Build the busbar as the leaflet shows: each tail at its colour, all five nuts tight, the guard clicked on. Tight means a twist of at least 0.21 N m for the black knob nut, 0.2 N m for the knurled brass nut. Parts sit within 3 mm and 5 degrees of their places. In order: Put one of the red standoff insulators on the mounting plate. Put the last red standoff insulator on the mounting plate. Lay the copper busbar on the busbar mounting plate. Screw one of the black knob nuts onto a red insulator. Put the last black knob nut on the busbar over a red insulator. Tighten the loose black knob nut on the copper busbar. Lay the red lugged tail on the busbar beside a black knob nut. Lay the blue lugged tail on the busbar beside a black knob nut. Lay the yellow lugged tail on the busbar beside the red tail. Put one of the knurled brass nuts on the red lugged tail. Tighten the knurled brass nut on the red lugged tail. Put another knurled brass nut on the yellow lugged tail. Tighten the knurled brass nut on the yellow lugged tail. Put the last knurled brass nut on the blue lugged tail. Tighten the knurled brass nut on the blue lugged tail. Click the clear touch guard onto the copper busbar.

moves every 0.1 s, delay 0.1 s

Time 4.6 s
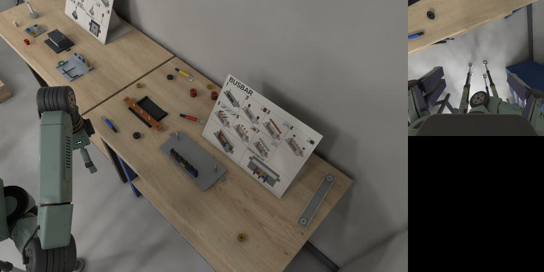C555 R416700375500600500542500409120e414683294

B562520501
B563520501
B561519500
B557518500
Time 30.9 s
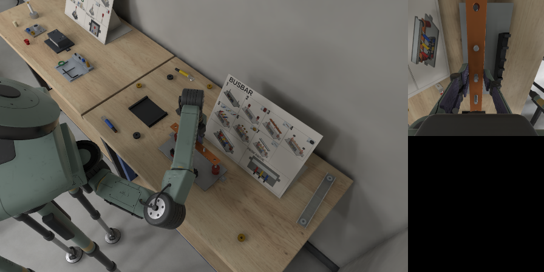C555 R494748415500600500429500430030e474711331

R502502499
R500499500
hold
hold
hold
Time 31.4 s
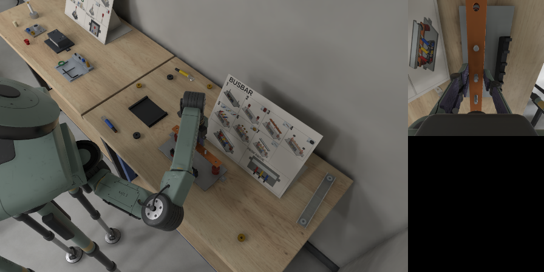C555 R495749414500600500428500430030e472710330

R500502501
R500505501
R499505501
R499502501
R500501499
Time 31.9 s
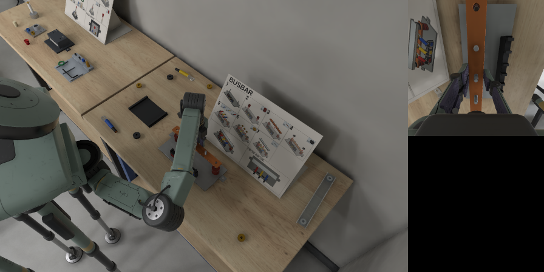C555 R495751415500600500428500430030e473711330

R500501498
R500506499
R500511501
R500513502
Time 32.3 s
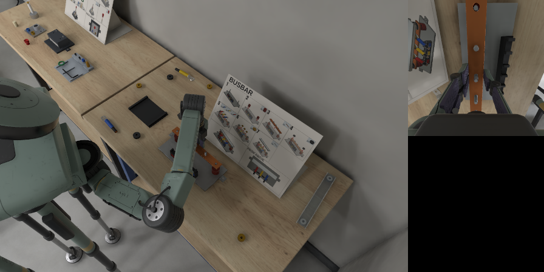C555 R495753414500600500428500430030e473712329

R500512502
R500506500
R501501499
R501501498
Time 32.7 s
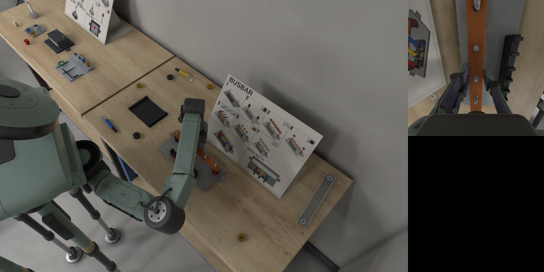C555 R495758415500600500429500430030e474714329

R500501497
R498501499
R498500501
R499501501
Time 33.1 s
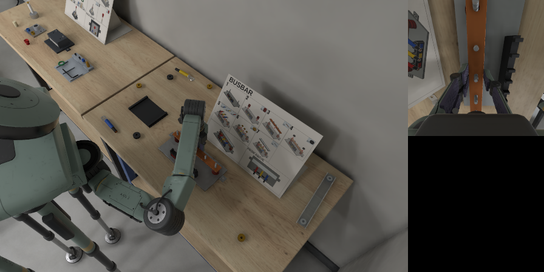C555 R495759414500600500429500430030e473714328

R501502500
R501501500
hold
hold
R500501500500499500516
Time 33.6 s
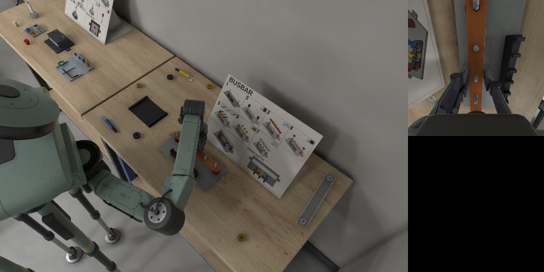C555 R495760415500600500429500430030e473715328

hold
hold
hold
hold
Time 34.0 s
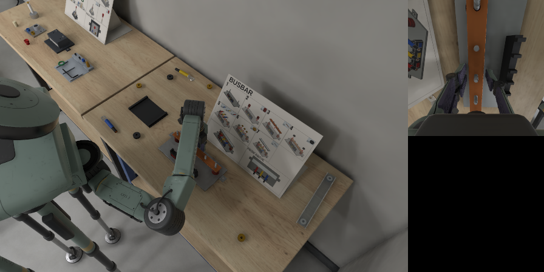C555 R495760415500600500429500429045e474715328

hold
R500491500
R500476500
R490468504500501500500
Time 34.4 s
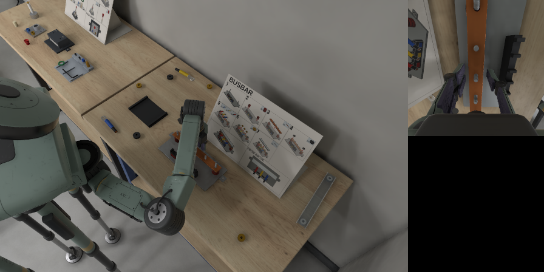C555 R495759415500600500429500429046e473714328

R472469511
R457478516500502500500
R447489520
R443498521500502501500
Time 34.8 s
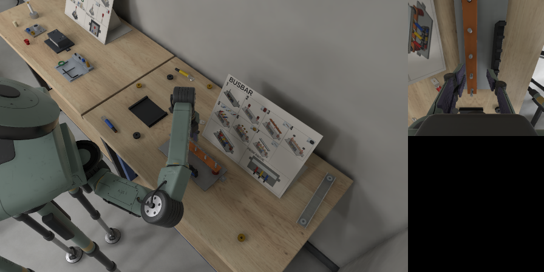C555 R484746419501600500428501431046e472706331

R442500521500502501500
R442500521500502501500e510491527
R441501522500502501500e517499536
R443505522500503501500e518501542
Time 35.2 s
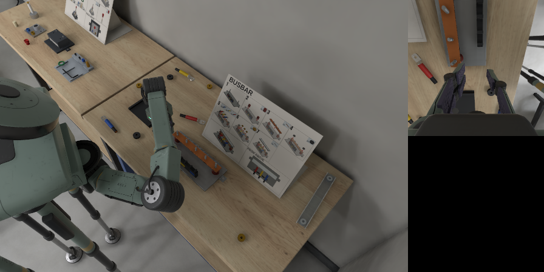C555 R459745428501600500426501433046e474699340

R444509521500503501500e519504549
R450518518501502501500e516506547
R462530515e517516542
R478533509e513519529
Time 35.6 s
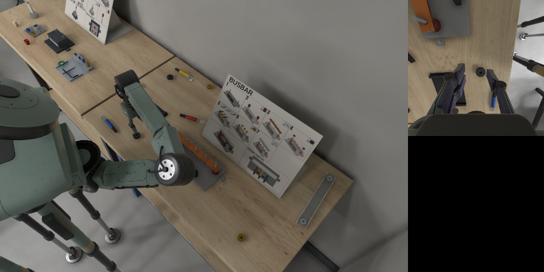C555 R436749437501600500424501435046e481700360

R490528504e508515514
R497518500
hold
R500502500
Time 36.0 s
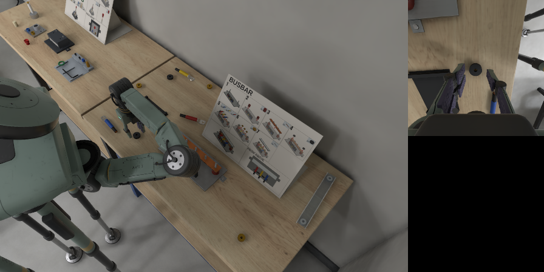C555 R430761439500600500423500436046e485705368

hold
hold
R500506501
R500513502
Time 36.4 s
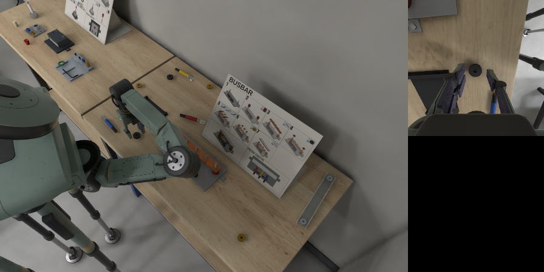C555 R430762439500600500423500436046e485706368

R500514501
R500511501
R500506501
hold
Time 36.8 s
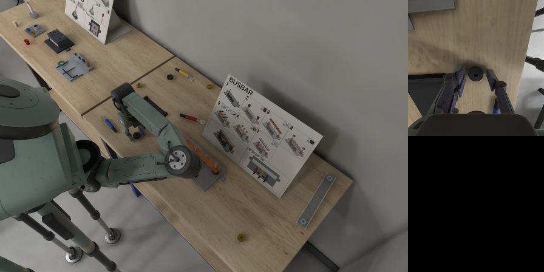C555 R430767440500600500423500436046e486707369

hold
hold
R500500500500500500473
hold
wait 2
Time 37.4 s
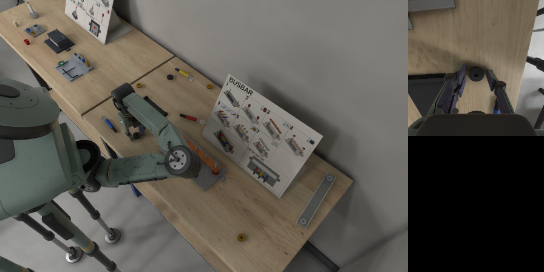C555 R430767440500600500423500436042e486708369

hold
hold
hold
hold
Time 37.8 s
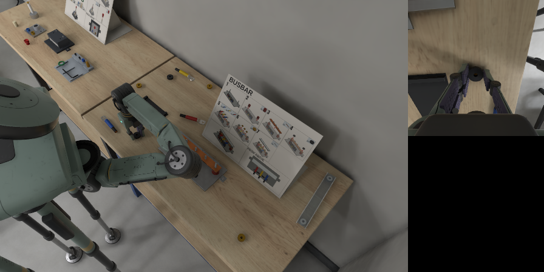C555 R430767440500600500423500436030e486708369

R500491500
R500476500
R506463499
R516454498
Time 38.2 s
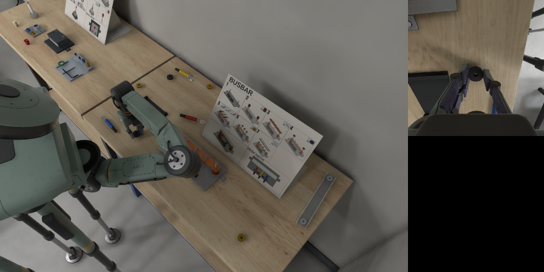C555 R430763440500600501423500436030e486706369

R531458496499508500500
R545472495499520500500
R556485493499527500500
R560495492500527500500
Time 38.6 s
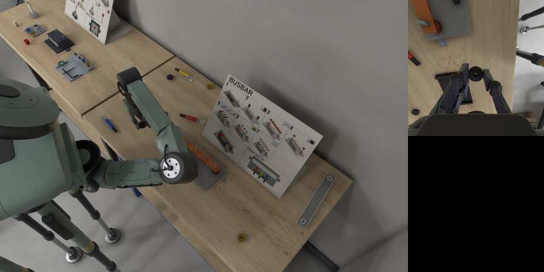C555 R442746439500600500415500447030e483703359

R558500493500525499500
R554502494500525499500
R544505495500520499500
R529509496500510499500
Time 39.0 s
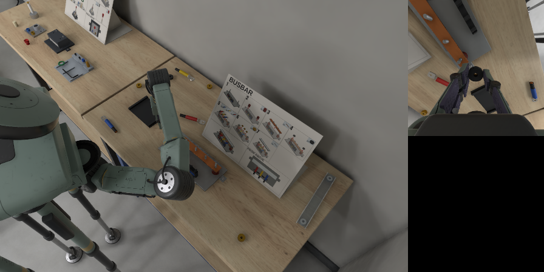C555 R467745435499600500401499483030e480704348

R515508498
R506504499
R501501500
hold
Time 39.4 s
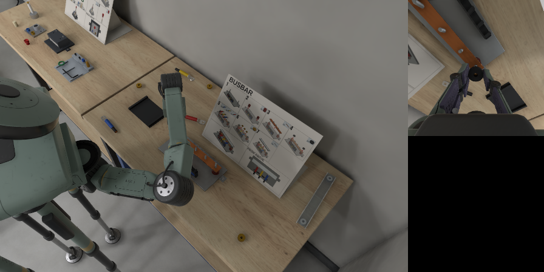C555 R475747434500600500400500492030e480706346

hold
R500503500
R500507500
R500512500
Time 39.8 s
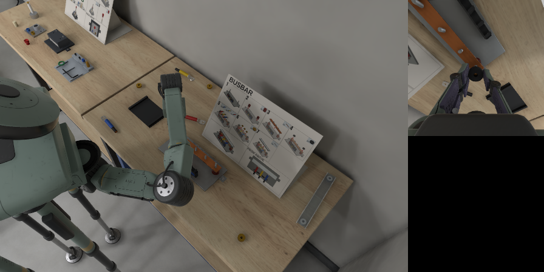C555 R475748434500600500400500492030e480706346

R500515500
R500515500
R500513500500504500500
R500508500500525500500
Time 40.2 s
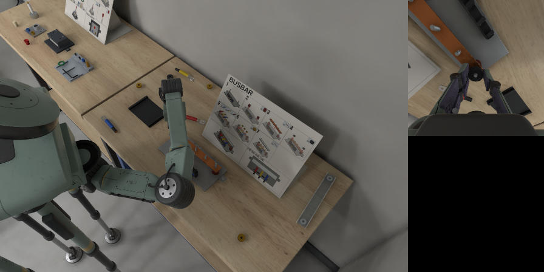C555 R475755434500600500400500492030e481709345

R500502500500546500500
R500502500500556500500e495491499
R500502500500554500500
R500502500500534500500e497494501
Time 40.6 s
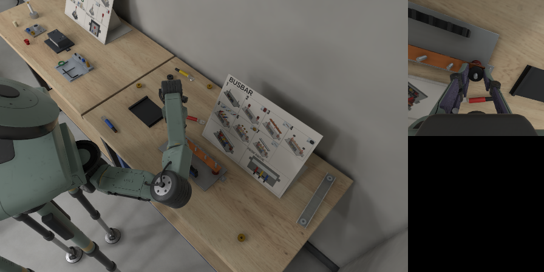C555 R475755434500600500417500556030e478704344

hold
R500502500500502500500
hold
R500502500500500500510
R500502500500500500506
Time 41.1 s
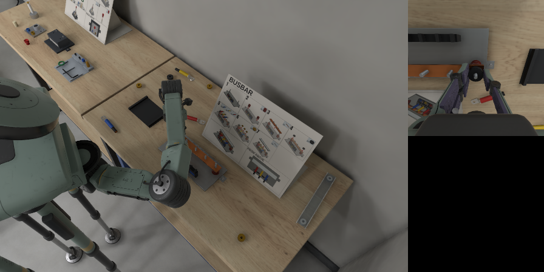C555 R475755434500600500430500571029e478703344

hold
hold
hold
R498499502e502502503
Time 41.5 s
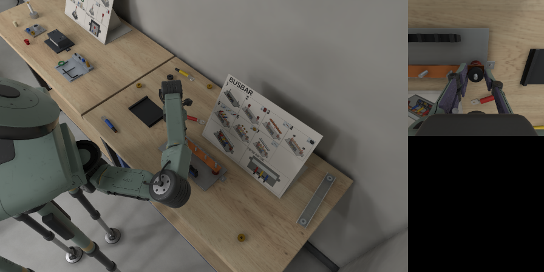C555 R475756434500600500430500571036e478703344

R495498502e505507504
R489498494e505514499
R484499486
R490499485
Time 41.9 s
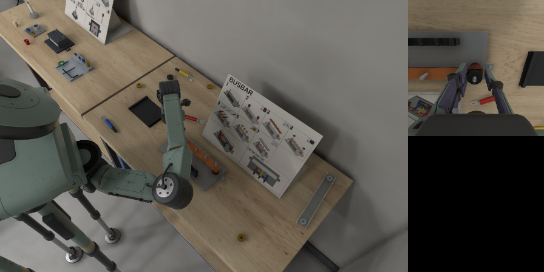C555 R473756433500600500430500571037e479706344

R504499492
R521500510
R530501527
R522501526
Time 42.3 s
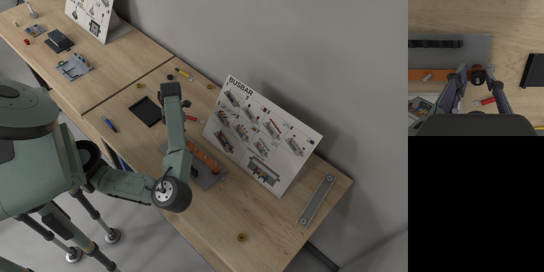C555 R476755434499600501429499571037e479708342

R501500513
R479499490
R469499473
R479499474
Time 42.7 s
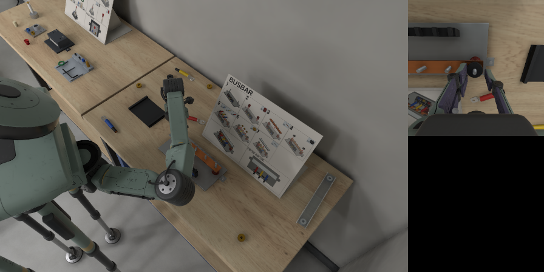C555 R475756435500600500430500571036e481707347

R500499488
R521501510
R530501526
R520500525
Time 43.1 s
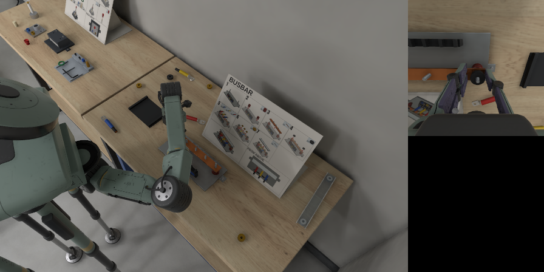C555 R476756434499600501429499571037e479707342

R502500513e505500514
R479500490
R469500473
R479500475
